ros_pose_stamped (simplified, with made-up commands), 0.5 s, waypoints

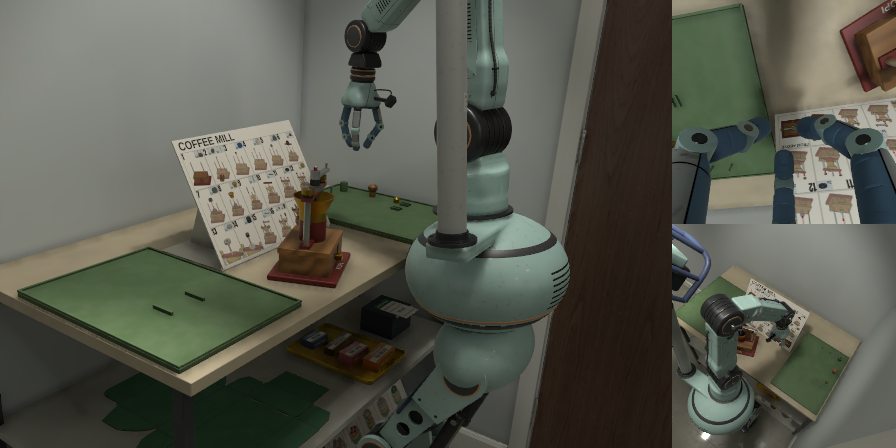R 300 -78 247, 2 -2 -100, 62 79 -1, 27, tips 0 -22 146, 18 11 147, -19 11 147. Base. Camera -533 1267 563, 52 -79 -32, -82 -56 6
pose: {position: {x: 0.2998, y: -0.0778, z: 0.2473}, orientation: {x: 0.327, y: 0.945, z: -0.007, w: 0.011}}
gripper: {position: 0.0270}
thumb: {thumb_x: 0.0000, thumb_y: -0.0216, thumb_z: 0.1463}
index: {index_x: 0.0184, index_y: 0.0105, index_z: 0.1467}
middle: {middle_x: -0.0188, middle_y: 0.0109, middle_z: 0.1468}
base: {forward: 0.0000, left: 0.0000, turn_left: 0.000}

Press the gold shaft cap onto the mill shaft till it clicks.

pose: {position: {x: 0.3323, y: -0.2632, z: 0.1824}, orientation: {x: 0.362, y: 0.932, z: -0.007, w: 0.008}}
gripper: {position: 0.0275}
thumb: {thumb_x: 0.0000, thumb_y: -0.0219, thumb_z: 0.1464}
index: {index_x: 0.0187, index_y: 0.0106, index_z: 0.1468}
middle: {middle_x: -0.0191, middle_y: 0.0111, middle_z: 0.1469}
base: {forward: 0.0000, left: -0.0001, turn_left: 0.000}
